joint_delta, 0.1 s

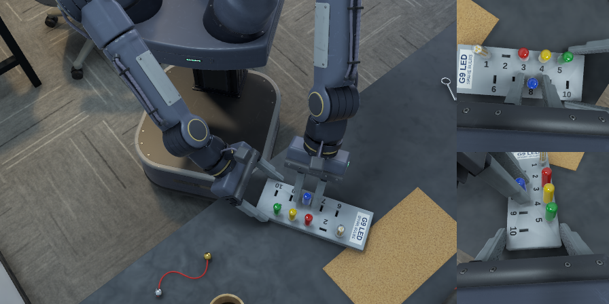R joints -35 76 5 64 39 23 97, 501 321 20, 9 74 -66, 99 -12 0, 84. L joints 21 25 -9 106 8 19 133, 496 395 42, 45 -5 -89, -13 -99 -1, 27. Torso joints 454. Camera 915 392 974, -45 -16 -88, -25 97 -5

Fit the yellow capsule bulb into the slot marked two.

R499500499500500500501490 L507495508493499517487500
